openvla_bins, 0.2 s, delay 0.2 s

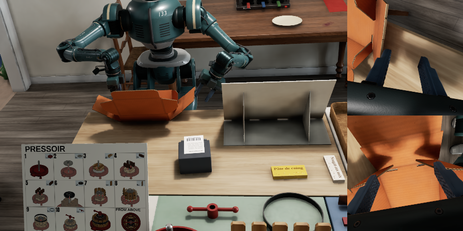R -260 -83 1956, 9 85 51, 5 -52 85, 86. L 127 -86 1912, -45 74 50, 89 42 17, 44. Base. Camera 1021, -9 -85 -52

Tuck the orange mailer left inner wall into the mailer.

133 130 129 129 128 128 69 128 128 128 128 128 128 102 128 128 128
